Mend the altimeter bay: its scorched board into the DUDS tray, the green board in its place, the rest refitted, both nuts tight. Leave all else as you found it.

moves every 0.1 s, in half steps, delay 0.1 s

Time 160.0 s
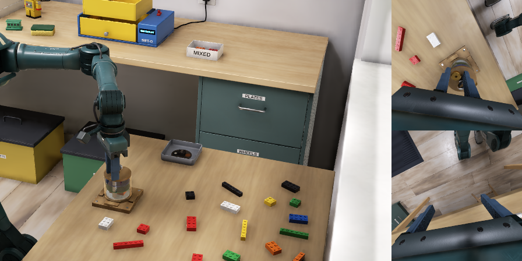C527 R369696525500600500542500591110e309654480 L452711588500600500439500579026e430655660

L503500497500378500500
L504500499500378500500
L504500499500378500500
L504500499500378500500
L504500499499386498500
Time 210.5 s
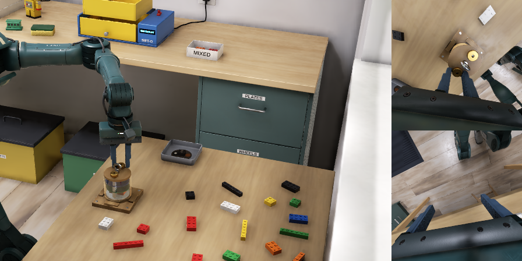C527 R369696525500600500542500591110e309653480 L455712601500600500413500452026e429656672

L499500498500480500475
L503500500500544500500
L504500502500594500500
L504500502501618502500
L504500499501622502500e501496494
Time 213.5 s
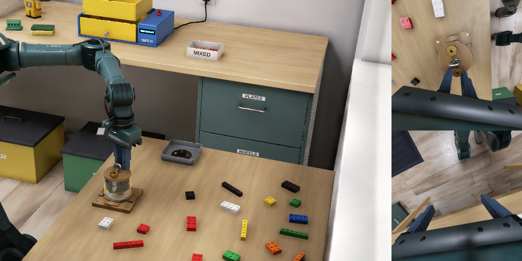C527 R369696525500600500542500591110e309653480 L457712601501600500440501580021e429657671

L499500498500528503500
L498500501501506502500
hold
L498500501501502502510
L498500501501500502504
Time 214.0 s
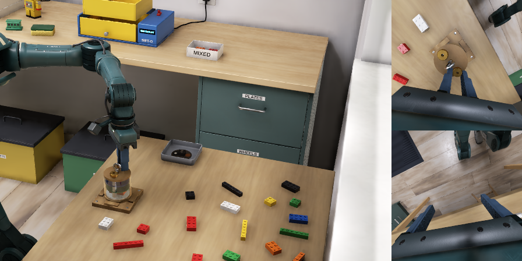C527 R369696524500600500542500591110e309653480 L457712600500600500459501591021e429657671

L498500501500492500500
L497498503500458500500e500490500
L496498501500420500500
L496498501502398499500
L497498503500394500500
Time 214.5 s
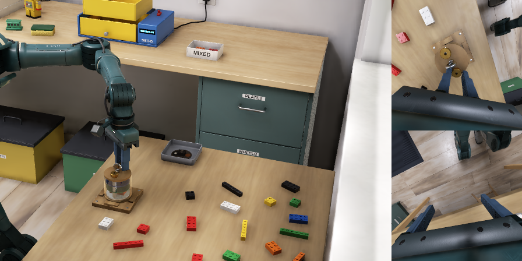C527 R369696524500600500542500591110e309654480 L456711601500600500428500569025e429656671

L497500503499394498500
L497500503499396498500
L497500500500396500500
L497500500500402500500
L499500498500436500500
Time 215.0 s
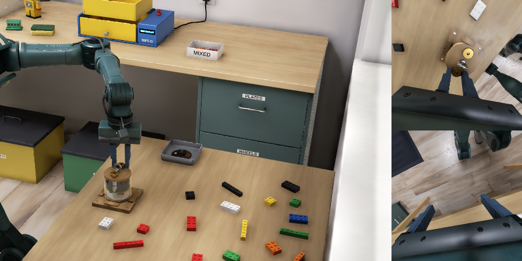C527 R369696525500600500542500591110e309654480 L455711601500600500402500481025e429656672

L500500500500476500475
hold
hold
hold
L499500498500508500500
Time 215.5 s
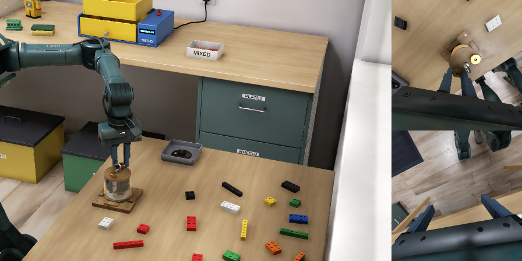C527 R369696525500600500542500591110e309654480 L455711601500600500407500463021e429656672

L500500500500548500500
L500500500500592500500e500494500
L500500500501614502500
L502500499501620502500
L502502499501620502500
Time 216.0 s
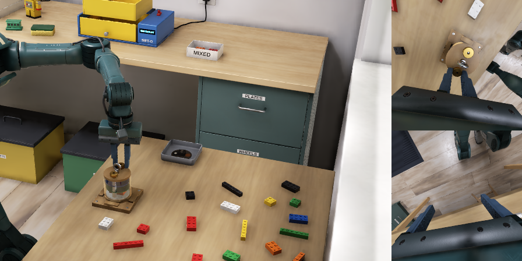C527 R369696525500600500542500591110e309654480 L456711601501600500403501525021e429656672

L500502497501614502500
L499502498501574502500
hold
hold
hold
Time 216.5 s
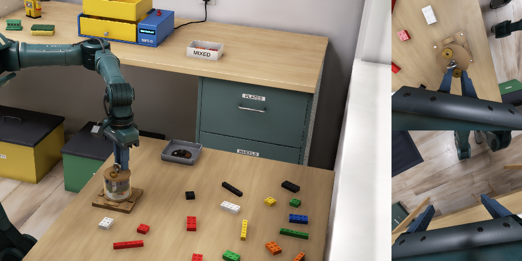C527 R369696524500600500542500591110e309654480 L456711600500600500438500579021e429656671

L500500503500500500510
L500500503500500500504
L500500500
hold
L500500500500480500500
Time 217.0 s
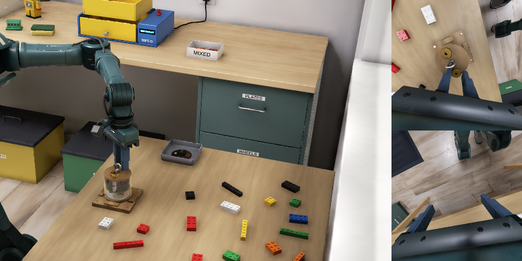C527 R369696524500600500542500591110e309654480 L456711601500600500438500579025e429656671

L500500503500440500500
L500500503500412500500
L498500501500402500500
L498500501500402500500
L498500501500402500500e500492500
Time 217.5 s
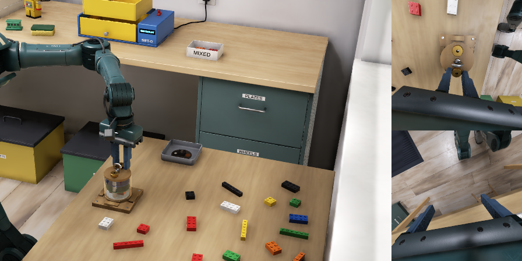C527 R369696525500600500542500591110e309654480 L456711601500600500404500526025e429657672

L498500501500422500500
L499500498499460498500
L499500498499490498475
L500500500500500500500
hold
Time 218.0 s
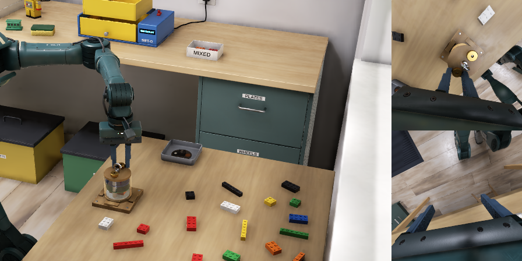C527 R369696525500600500542500591110e309653480 L456711601500600500402500482022e429656672

hold
L500500500500526500500
L500500500500572500500
L502500499500608500500
L502500499501620502500
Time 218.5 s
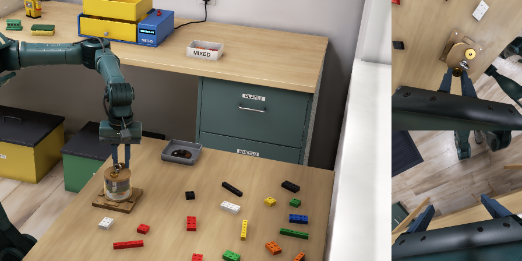C527 R369696525500600500542500591110e309653480 L456711601500600500401500515021e429656672

L499500498501596502500
L499500498501550502500
hold
L498500501
hold
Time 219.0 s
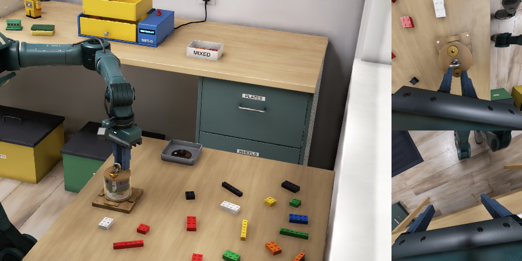C527 R369696525500600500542500591110e309653480 L456711601500600500423500564021e429656671

L498500501500502500510
L498500501500502500504
hold
hold
L500500500500480500500
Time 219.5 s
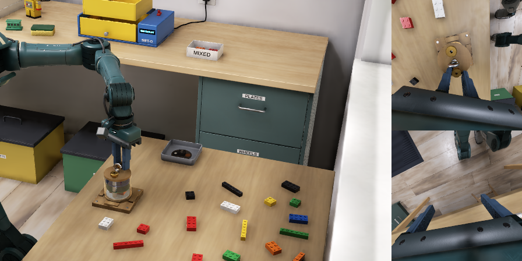C527 R369696524500600500542500591110e309653480 L456711601500600500423500564025e429656672

L498500501500446500500
L498500501500420500500
L498500501500412500500
L498500501500412500500e500492497
L497500500500412500500
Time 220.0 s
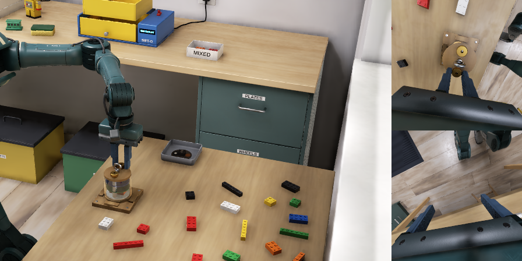C527 R369696525500600500542500591110e309654480 L456711601500600500400500504025e429656672

L497498500500430500500
L499498498500464500500
L500500500500490500476
hold
hold
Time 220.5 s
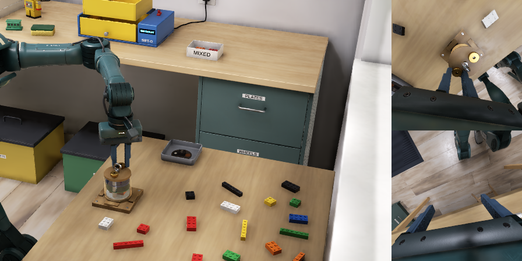C527 R369696525500600500542500591110e309654480 L455711601500600500404500472021e429655672

hold
L500502500500522500500
L500502500500560500500
L500502500500590500500
L502500499500600500500
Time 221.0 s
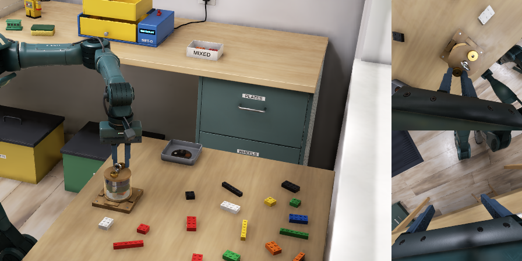C527 R369696525500600500542500591110e309654480 L456711601500600500400500499021e429656672

L500500497501602502500
L500500497501602502500
L499500498501580502500
L498500501500540503500
hold
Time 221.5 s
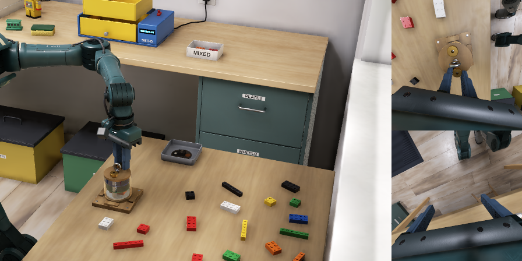C527 R369696524500600500542500591110e309654480 L456711601500600500429500570021e429657671

L498500501500504500500
hold
hold
L498500501501500502510
L498500501501500502506
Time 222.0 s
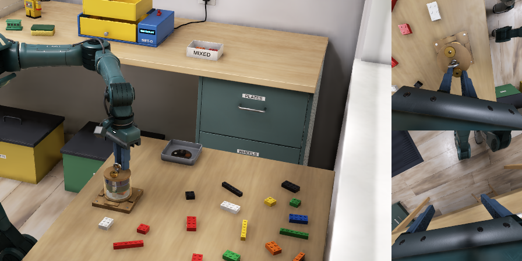C527 R369696524500600500542500591110e309654480 L456711601500600500431501572021e429657672

hold
hold
L500486500
L500458500
L496430501499500498540
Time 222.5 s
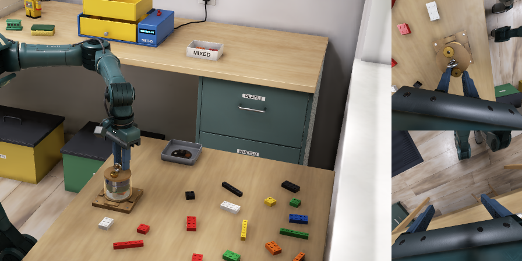C527 R369696525500600500542500591110e309654480 L456708601500600500431500572027e429655671

L486416501500500500540
L468414505500500500540e495458509
L442420508500500500540e492458519
L429440511500500500534e492468522
L432466511
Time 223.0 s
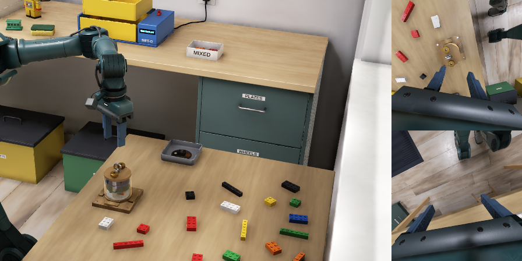C527 R369696525500600500542500591110e309653480 L447688602500600500431500572060e427645675

L452486508
L478496505
hold
hold
hold
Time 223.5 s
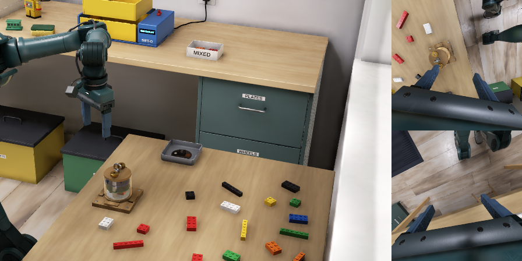C527 R369696525500600500542500591110e309653480 L439685604500600500431500572081e427645677

hold
hold
hold
hold
hold
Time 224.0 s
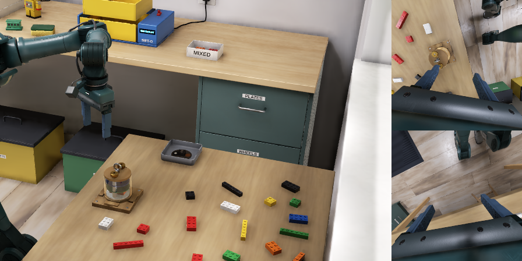C527 R369696525500600500542500591110e309653480 L439685604500600500431500572081e427645677

hold
hold
hold
hold
hold
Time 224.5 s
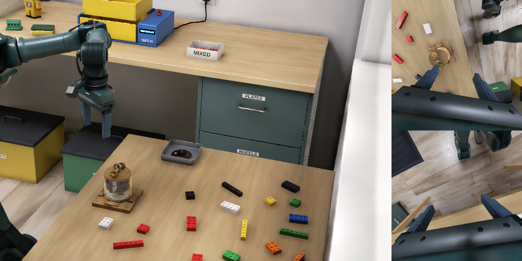C527 R369696525500600500542500591110e309653480 L439685604500600500431500572081e427645677

done
